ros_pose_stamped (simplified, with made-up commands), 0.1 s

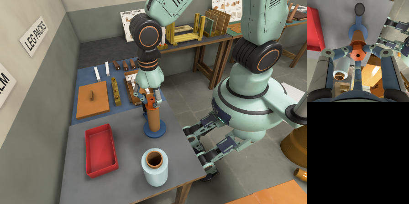R 378 -2 188, 1 0 -100, -95 31 -1, 32, tips 0 -24 146, 22 11 146, -20 12 146. Base. Camera 466 388 578, -17 -69 -71, -95 30 -7
pose: {position: {x: 0.3784, y: -0.0015, z: 0.1875}, orientation: {x: -0.589, y: 0.808, z: -0.002, w: 0.002}}
gripper: {position: 0.0319}
thumb: {thumb_x: 0.0000, thumb_y: -0.0237, thumb_z: 0.1458}
index: {index_x: 0.0219, index_y: 0.0107, index_z: 0.1463}
middle: {middle_x: -0.0203, middle_y: 0.0123, middle_z: 0.1459}
base: {forward: 0.0000, left: 0.0000, turn_left: 0.000}

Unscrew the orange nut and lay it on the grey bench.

pose: {position: {x: 0.3781, y: -0.0016, z: 0.1880}, orientation: {x: -0.452, y: 0.892, z: -0.003, w: 0.002}}
gripper: {position: 0.0408}
thumb: {thumb_x: 0.0000, thumb_y: -0.0302, thumb_z: 0.1458}
index: {index_x: 0.0263, index_y: 0.0147, index_z: 0.1462}
middle: {middle_x: -0.0258, middle_y: 0.0147, middle_z: 0.1459}
base: {forward: -0.0001, left: -0.0001, turn_left: 0.000}
